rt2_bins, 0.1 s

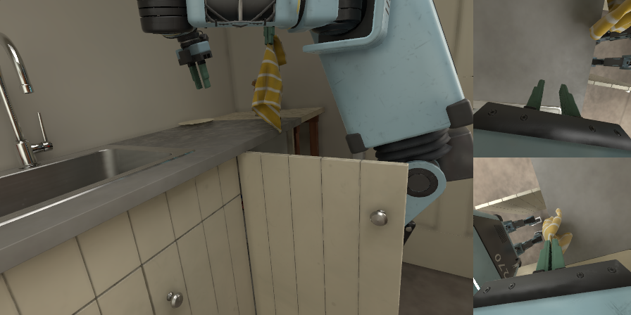R 318 0 1211, 1 20 -98, 100 -9 -1, 3. L 468 203 1092, -2 -20 -98, -99 12 0, 30. Base. Camera -97 839 1064, 57 -78 -26, -82 -56 -12

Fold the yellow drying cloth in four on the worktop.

0 128 128 128 128 128 128 243 128 128 128 128 128 128 185 128 128 128
